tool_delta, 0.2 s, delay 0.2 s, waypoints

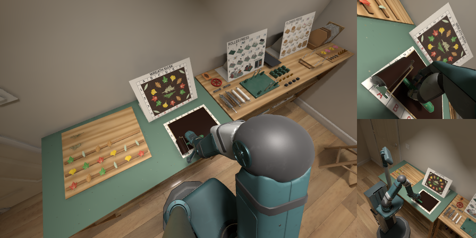R 80 738 271, 18 98 10, -50 0 87, 10, tips 16 33 124, 25 58 125, 5 58 125. Base. Head 58 60. Camera 788, 0 87 50, 100 0 0

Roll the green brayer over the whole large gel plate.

R507529491500495500490t501523492i497489496m501490495 B500500500 E495499
